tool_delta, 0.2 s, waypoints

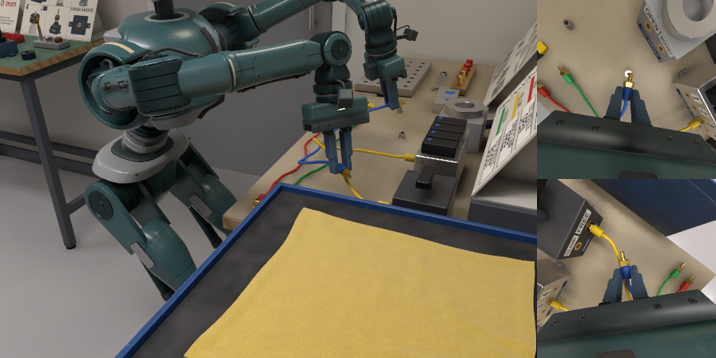R 116 452 860, 10 97 -23, -93 1 -36, 16. L 274 451 1169, 25 96 7, 27 0 -96, 16. Base. Camera 547, -2 48 88, 100 4 0

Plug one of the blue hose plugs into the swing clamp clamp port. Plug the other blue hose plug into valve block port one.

R504467502509500468484 L477552494491500531484 B500500500
